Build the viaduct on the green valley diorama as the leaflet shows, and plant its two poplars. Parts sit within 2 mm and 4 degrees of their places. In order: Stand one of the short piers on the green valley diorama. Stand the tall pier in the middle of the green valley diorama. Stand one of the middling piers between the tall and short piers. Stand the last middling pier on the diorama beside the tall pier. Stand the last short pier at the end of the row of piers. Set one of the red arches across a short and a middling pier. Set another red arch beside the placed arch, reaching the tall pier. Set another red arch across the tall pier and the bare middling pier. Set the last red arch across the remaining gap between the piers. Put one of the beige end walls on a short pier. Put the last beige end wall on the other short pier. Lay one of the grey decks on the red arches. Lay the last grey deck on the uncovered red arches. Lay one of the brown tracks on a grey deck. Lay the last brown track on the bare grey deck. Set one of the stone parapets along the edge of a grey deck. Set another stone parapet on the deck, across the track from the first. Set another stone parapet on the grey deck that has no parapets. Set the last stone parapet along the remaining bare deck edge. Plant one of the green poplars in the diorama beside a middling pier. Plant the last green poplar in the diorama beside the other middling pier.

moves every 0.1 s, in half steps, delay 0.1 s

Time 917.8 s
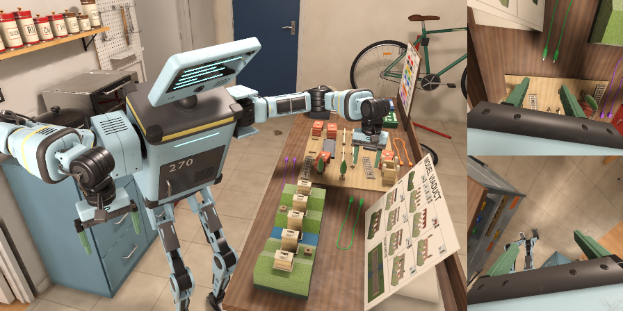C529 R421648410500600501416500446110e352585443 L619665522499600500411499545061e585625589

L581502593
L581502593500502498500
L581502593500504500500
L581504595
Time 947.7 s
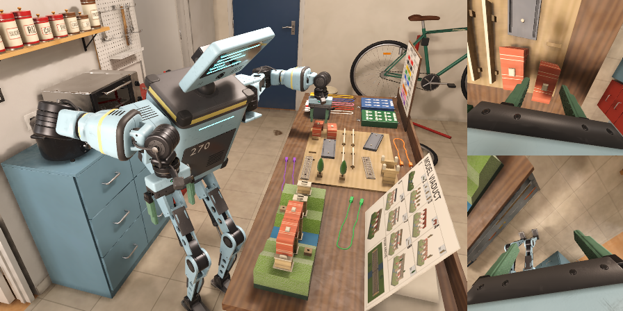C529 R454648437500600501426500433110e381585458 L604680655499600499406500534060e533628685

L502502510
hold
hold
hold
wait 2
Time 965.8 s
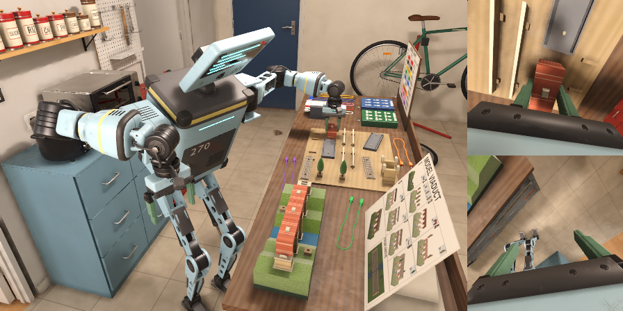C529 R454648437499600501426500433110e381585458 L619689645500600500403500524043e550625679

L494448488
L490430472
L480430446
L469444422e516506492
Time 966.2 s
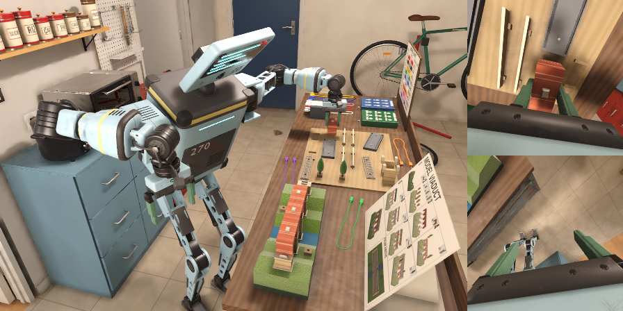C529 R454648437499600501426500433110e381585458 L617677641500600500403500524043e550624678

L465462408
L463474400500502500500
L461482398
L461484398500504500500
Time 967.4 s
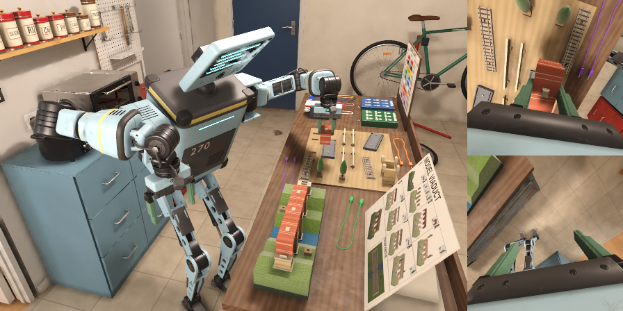C529 R454648437499600501426500433110e381584458 L592663578500600501404499528043e581625649

L461486400e549496404
L461484400500502500500e545494400
L459484398500502500500e537490394
L461482398
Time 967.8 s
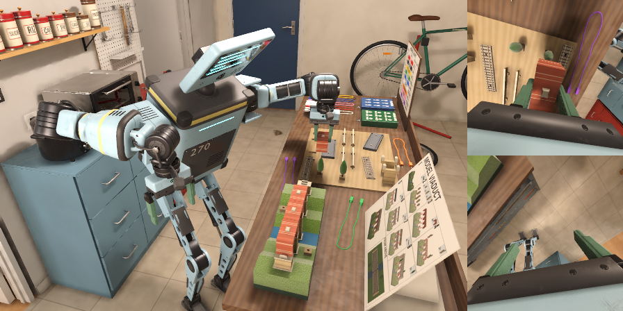C529 R454648437499600501426500433110e381585458 L583660556500600501404500529043e591624627

L461486398498502500500
L461490400
L461482400498502500500e505486392
L459484400500504500500e497472398
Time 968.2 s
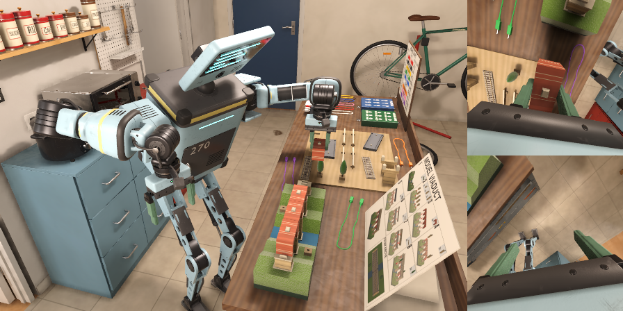C529 R454648437499600501426500433110e381584458 L575657534500600500405500530043e594622603

L459484400e487460398
L461482400e479466398
L461488400498502500500e475484402
L461494400498504500500e469490404
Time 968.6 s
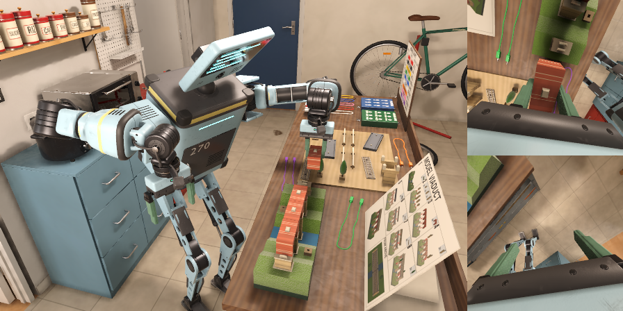C529 R454648437499600501426500433110e381584458 L566654513500600501405499532043e589616581

L463506408
L469518422
L482528452
L494528480
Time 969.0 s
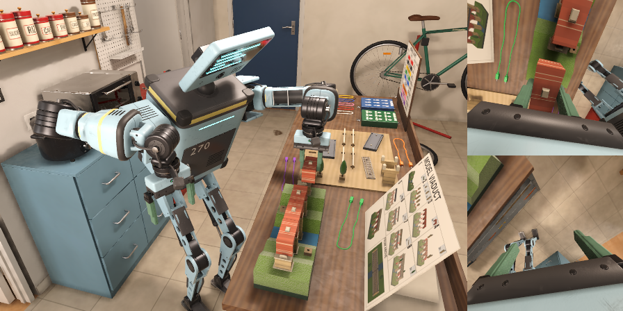C529 R454648437499600501426500433110e381584458 L558656495500600501406499533043e583616565

L500522498
L500512502
hold
hold
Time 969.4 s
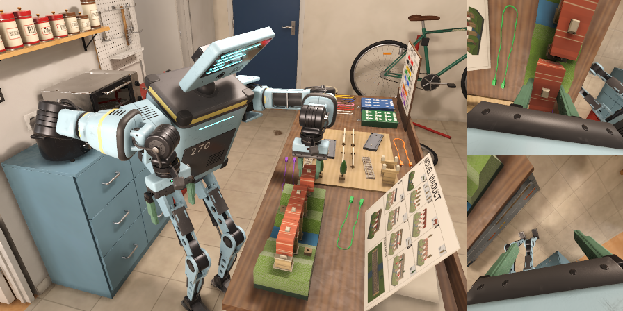C529 R454648437499600501426500433110e381584458 L558660494500600500406500533043e583618565

hold
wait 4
L494500498
L488502496
L480504494
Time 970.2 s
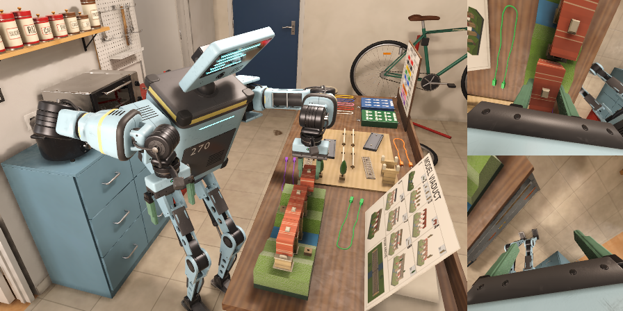C529 R454648437499600501426500433110e381584458 L557660493500600500406500533043e583618565

L476506492
L482506492502500502500
L490508496
L496510498
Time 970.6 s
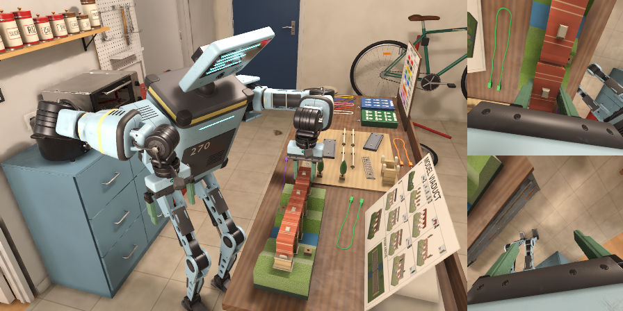C529 R454648437499600501426500433110e381584458 L553661492499600501406499533043e582619562

L498510500
L500510500
L500510500
L500510500
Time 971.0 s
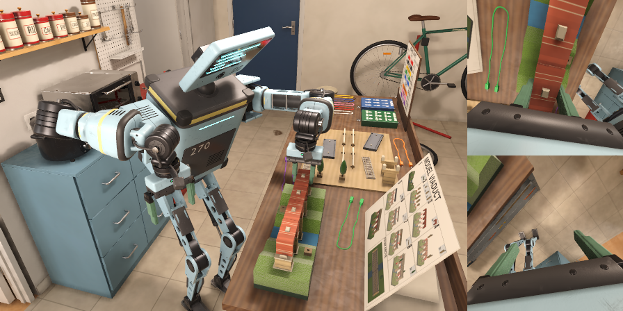C529 R454648437499600501426500433110e381584458 L553664492499600501406499533043e582620562

L500508500
L500504500
hold
hold
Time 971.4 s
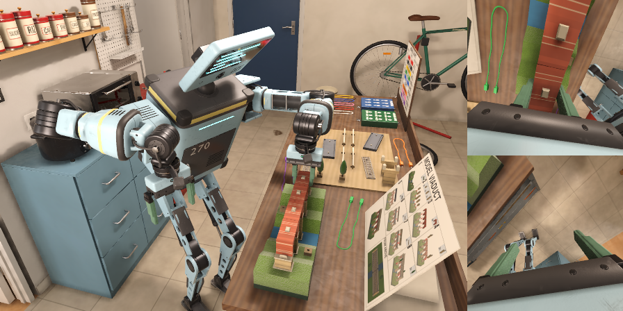C529 R454648437500600501426500433110e381584458 L553665492499600501406499533043e582621562

L500504500500500500514
hold
hold
hold
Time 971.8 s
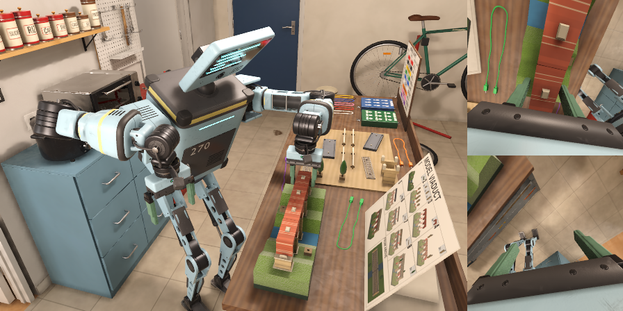C529 R454648437499600501426500433110e381584458 L553666492499600500406499533057e582621562

L500492500
L500482500
L506462504e500474504
L518442512e502462510
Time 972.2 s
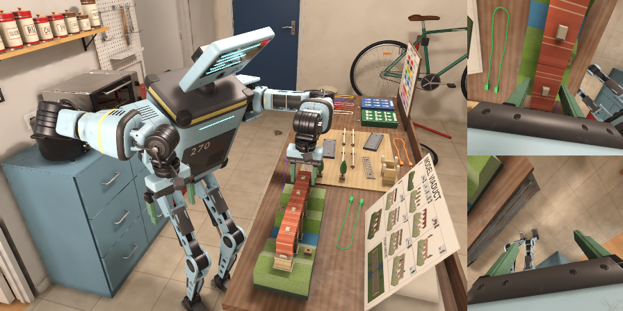C529 R454648437499600501426500433110e381584458 L553661492499600501406499533057e582619563

L540440524500500500518
L566458539
L584480551
L592498555
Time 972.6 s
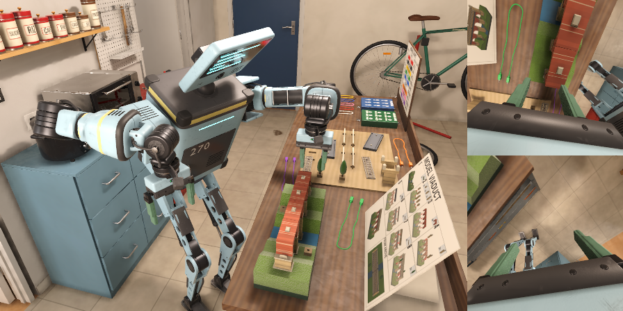C529 R454648437500600501426500433110e381585458 L566652500499600500406499533059e586615572

L590510553
L590514553e521506562
L590514553
L590514553500498498500
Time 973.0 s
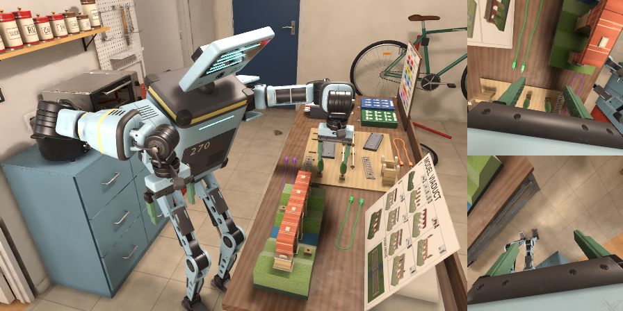C529 R454648437500600501426500433110e381584458 L586654511499600500406499533075e591617586

L590520555
L590514553
L590514553
L590514553e504504542
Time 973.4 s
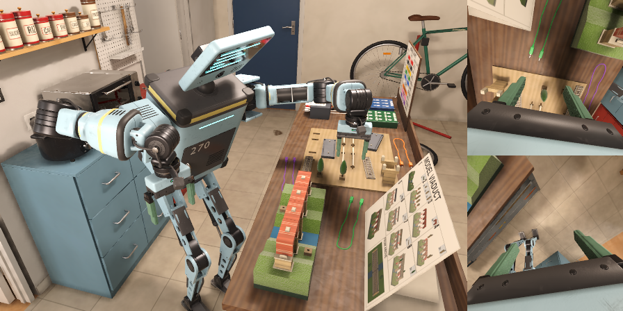C529 R454648437500600501426500433110e381584458 L606658522499600500405499533075e593620596

L590514553e502500536
L590514555
L590512553500498498500
L590518555
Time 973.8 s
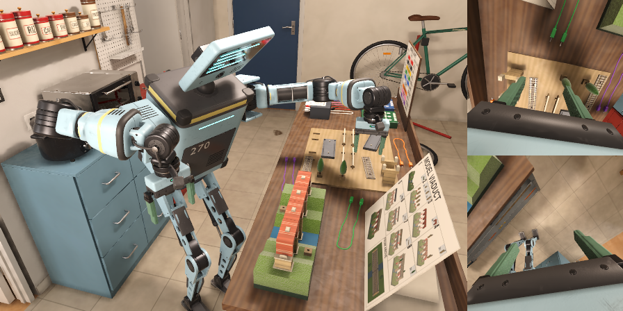C529 R454648437500600501426500433110e381584458 L625661534499600500405499532075e593621603

L588518553
L588522553
L582528547
L570536539
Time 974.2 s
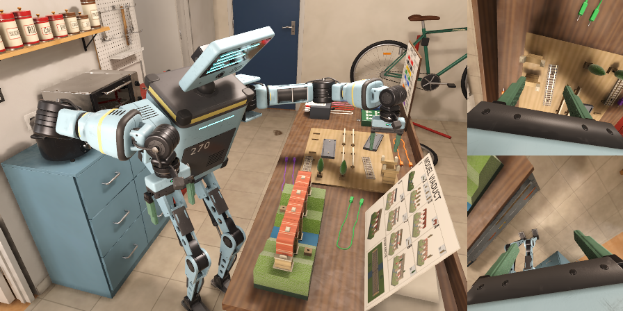C529 R454648437500600501426500433110e381584458 L644666545499600500405500532075e594622602

L550540528
L526536514
L508526502
L500516498
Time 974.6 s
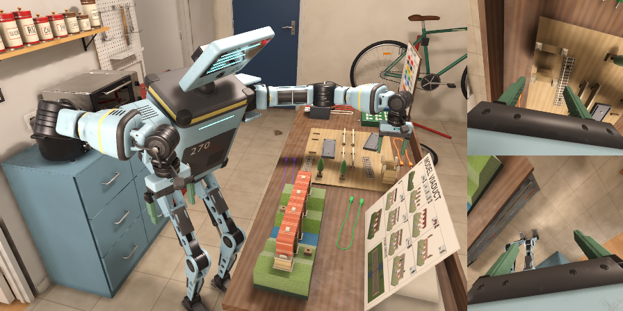C529 R454648437499600501426500433110e381584458 L651673549500600500405500532075e594625600

L500506498
L500502500
hold
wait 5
L500508500
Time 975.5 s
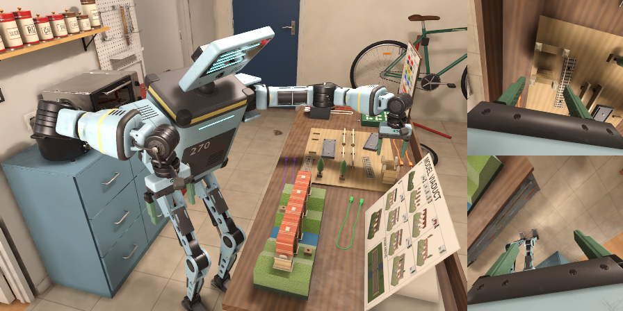C529 R454648437499600501426500433110e381584458 L651674549500600500405500532075e594626600

L502518502e500500504
L502534504500498502500
L502544504
L502544502
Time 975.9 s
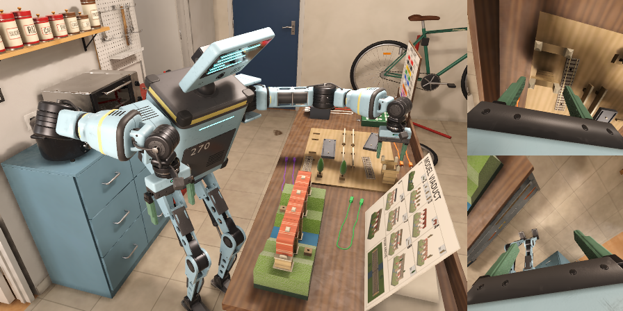C529 R454648437499600501426500433110e381585458 L652681550499600500405499531075e594628600

L502538502
L502526502
L500516500
L500506500
